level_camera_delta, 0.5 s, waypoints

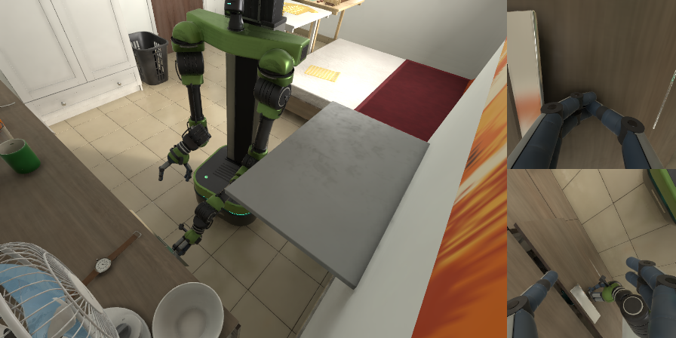R -299 865 734, -26 93 -25, 86 34 38, 98, tips 0 -58 145, 12 57 147, -12 57 147. L -275 1063 453, -62 23 -75, 14 97 17, 0, tips 0 0 143, 12 -2 145, -12 -3 145. Base. Camera 1487, 5 73 68, 100 -7 0

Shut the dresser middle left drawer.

R501500500500500500499t500500501i500500501m500500500 L493500492500500500501t500484491i500514493m500512494 B500500500
